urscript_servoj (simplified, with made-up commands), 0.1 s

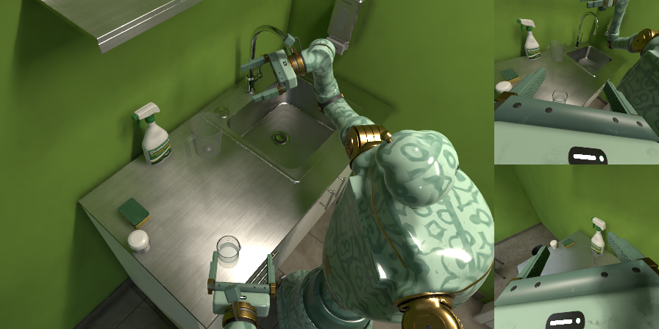R joints 3 62 62 136 -126 99 -19, 369 -419 1329, 94 17 -30, 20 -97 9, 110. L joints 58 38 -32 109 -85 82 -63, 424 65 1239, -11 -96 -26, -99 11 -1, 110. Torso joints 377. Camera 475 347 1999, -9 -58 -81, -100 8 5
right: servoj([0.0502, 1.0907, 1.0896, 2.3762, -2.1975, 1.7220, -0.3259])
right: rq_move(0)
left: servoj([1.0165, 0.6641, -0.5498, 1.9078, -1.4872, 1.4332, -1.0946])
left: rq_move(0)
set_torso([0.377])

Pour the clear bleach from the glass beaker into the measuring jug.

right: servoj([0.0578, 1.0981, 1.1274, 2.3801, -2.1800, 1.7402, -0.3262])
left: servoj([1.0376, 0.6755, -0.5438, 1.9359, -1.4785, 1.4222, -1.0670])
set_torso([0.351])
